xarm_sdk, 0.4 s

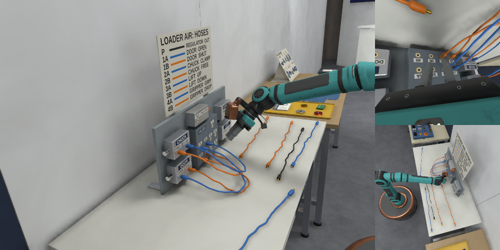R 767 164 119, 45 55 -71, -78 63 0, 24. Camera 63 1135 650, 66 -66 -36, -73 -68 -8
arm.set_servo_cartesian([767.5, 163.8, 119.0, -179.7, 44.9, -129.0])
arm.set_gripper_position(189)

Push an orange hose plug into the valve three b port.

arm.set_servo_cartesian([762.4, 113.9, 96.1, -179.9, 45.1, -109.0])
